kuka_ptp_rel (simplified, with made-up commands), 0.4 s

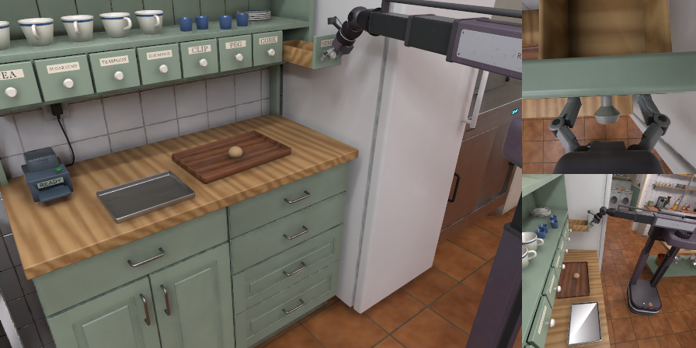R joints 92 145 164 12 -53 -19, 53 -906 352, 14 -60 -79, -97 -23 0, 70. Torso joints 915. Camera 870 401 672, -34 -82 -46, -92 38 -1

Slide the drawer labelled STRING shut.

PTP_REL {A1 -1.24, A2 36.1, A3 35.7, A4 -0.90, A5 0.24, A6 1.52}
GRIP(69.7)
